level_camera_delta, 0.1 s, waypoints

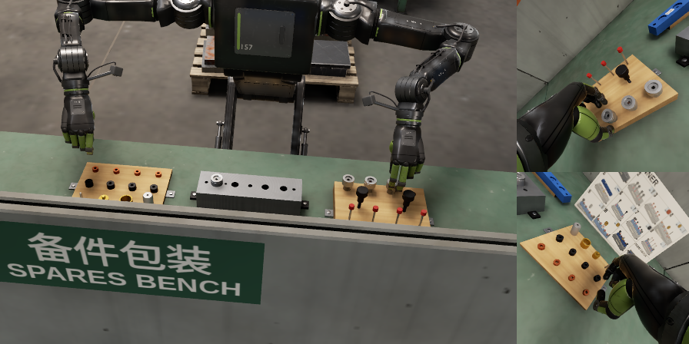R -389 977 1129, 0 100 0, 19 0 -98, 12, tips 17 28 106, 18 66 108, 6 43 74, -10 40 66, -22 39 60. L 379 986 1059, 0 100 0, 8 0 100, 45, tips 15 -17 124, 24 -76 125, 7 -77 125, -10 -40 66, -21 -39 59. Base. Camera 1869, 3 68 73, 100 -4 0

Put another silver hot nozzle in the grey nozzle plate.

R500500500500500500500t500500500i500500500m500501500r500500500l500500498 L500514500500500500490t500495500i500506500m500506500r500500499l501500499 B500500500
